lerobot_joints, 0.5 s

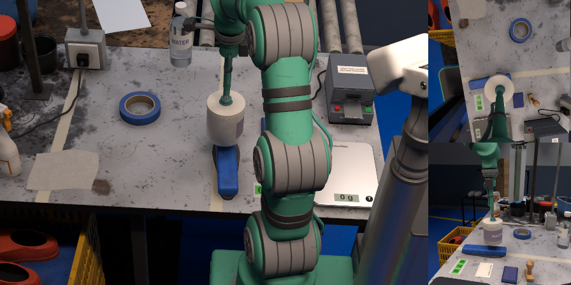R joints 77 4 24 93 -19 65 -98, 169 -497 974, 0 -6 -100, 6 -100 6, 0. Torso joints 541. Camera 186 786 2133, 0 -70 -71, -100 -4 3
{"j1.pos": 77.0, "j2.pos": 4.5, "j3.pos": 24.4, "j4.pos": 92.5, "j5.pos": -18.8, "j6.pos": 65.1, "j7.pos": -97.6, "grip.pos": 0, "t1.pos": 541.3}

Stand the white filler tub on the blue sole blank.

{"j1.pos": 76.9, "j2.pos": -1.0, "j3.pos": 26.7, "j4.pos": 99.2, "j5.pos": -17.8, "j6.pos": 61.5, "j7.pos": -96.2, "grip.pos": 0, "t1.pos": 541.5}
